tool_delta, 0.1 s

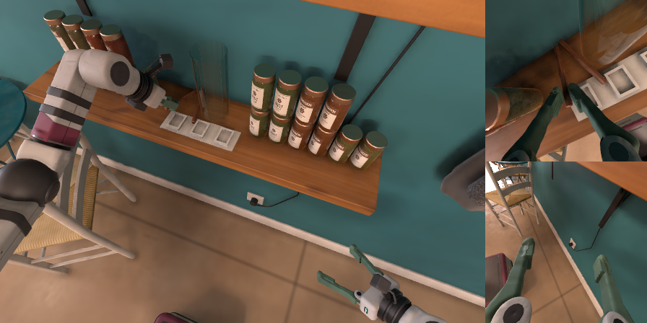R 239 646 104, -52 50 70, 83 9 55, 100. L -186 491 478, 27 85 45, 80 6 -60, 10. Camera 1479, 1 86 52, 100 -1 0

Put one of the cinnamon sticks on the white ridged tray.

R500500500 L502502498500498507497
